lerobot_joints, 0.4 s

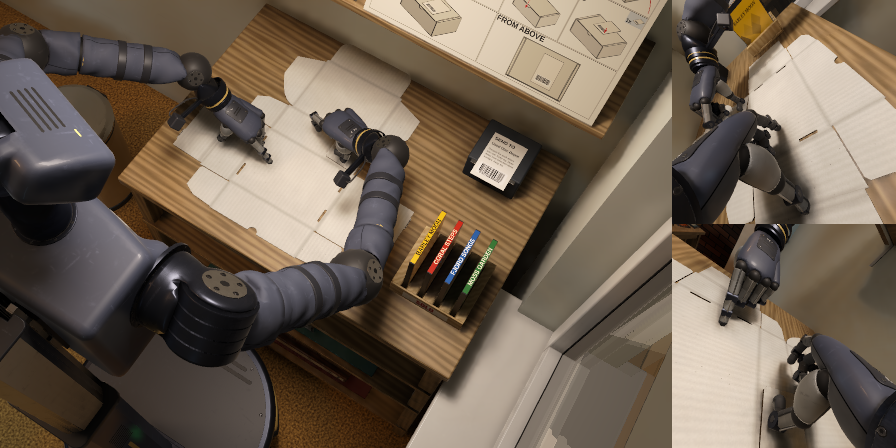R joints 43 20 -49 50 103 -52 -83, 607 -78 798, 10 32 -94, 27 90 34, 30, tips 15 16 107, 16 79 108, 6 43 74, -10 40 66, -21 39 59. L joints 58 32 -91 79 97 -39 -53, 500 61 792, 1 -1 -100, -8 100 -1, 73, tips 15 13 122, 15 -105 124, 6 -44 74, -10 -40 66, -21 -39 60. Torso joints 760. Base. Camera -124 -498 2228, 37 19 -91, 52 -85 3
{"right_j1.pos": 42.5, "right_j2.pos": 19.9, "right_j3.pos": -49.0, "right_j4.pos": 49.6, "right_j5.pos": 103.0, "right_j6.pos": -51.9, "right_j7.pos": -82.7, "right_grip.pos": 31, "right_thumb_x.pos": 15.4, "right_thumb_y.pos": 15.8, "right_thumb_z.pos": 106.9, "right_index_x.pos": 16.1, "right_index_y.pos": 78.5, "right_index_z.pos": 107.9, "right_middle_x.pos": 6.4, "right_middle_y.pos": 43.2, "right_middle_z.pos": 74.3, "right_ring_x.pos": -9.7, "right_ring_y.pos": 40.2, "right_ring_z.pos": 65.8, "right_little_x.pos": -21.5, "right_little_y.pos": 39.2, "right_little_z.pos": 59.2, "left_j1.pos": 58.5, "left_j2.pos": 31.7, "left_j3.pos": -91.3, "left_j4.pos": 78.6, "left_j5.pos": 97.4, "left_j6.pos": -39.3, "left_j7.pos": -53.0, "left_grip.pos": 76, "left_thumb_x.pos": 14.6, "left_thumb_y.pos": 13.5, "left_thumb_z.pos": 122.3, "left_index_x.pos": 14.9, "left_index_y.pos": -104.7, "left_index_z.pos": 123.6, "left_middle_x.pos": 6.0, "left_middle_y.pos": -43.5, "left_middle_z.pos": 74.2, "left_ring_x.pos": -10.1, "left_ring_y.pos": -39.8, "left_ring_z.pos": 66.3, "left_little_x.pos": -21.0, "left_little_y.pos": -38.6, "left_little_z.pos": 59.9, "t1.pos": 759.9, "forward.pos": 0.0, "left.pos": 0.0, "turn_left.pos": 0.0}

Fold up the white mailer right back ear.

{"right_j1.pos": 42.7, "right_j2.pos": 21.3, "right_j3.pos": -48.4, "right_j4.pos": 51.4, "right_j5.pos": 103.3, "right_j6.pos": -53.0, "right_j7.pos": -81.6, "right_grip.pos": 32, "right_thumb_x.pos": 15.8, "right_thumb_y.pos": 15.0, "right_thumb_z.pos": 107.0, "right_index_x.pos": 16.1, "right_index_y.pos": 78.6, "right_index_z.pos": 107.9, "right_middle_x.pos": 6.3, "right_middle_y.pos": 43.1, "right_middle_z.pos": 74.3, "right_ring_x.pos": -9.8, "right_ring_y.pos": 40.1, "right_ring_z.pos": 66.2, "right_little_x.pos": -21.4, "right_little_y.pos": 39.2, "right_little_z.pos": 59.2, "left_j1.pos": 57.4, "left_j2.pos": 30.7, "left_j3.pos": -91.5, "left_j4.pos": 76.4, "left_j5.pos": 97.9, "left_j6.pos": -39.4, "left_j7.pos": -54.6, "left_grip.pos": 60, "left_thumb_x.pos": 15.6, "left_thumb_y.pos": -6.4, "left_thumb_z.pos": 127.3, "left_index_x.pos": 15.7, "left_index_y.pos": -91.3, "left_index_z.pos": 126.7, "left_middle_x.pos": 6.2, "left_middle_y.pos": -44.0, "left_middle_z.pos": 74.1, "left_ring_x.pos": -10.2, "left_ring_y.pos": -40.2, "left_ring_z.pos": 66.6, "left_little_x.pos": -21.3, "left_little_y.pos": -39.0, "left_little_z.pos": 59.9, "t1.pos": 758.5, "forward.pos": 0.0, "left.pos": 0.0, "turn_left.pos": 0.0}
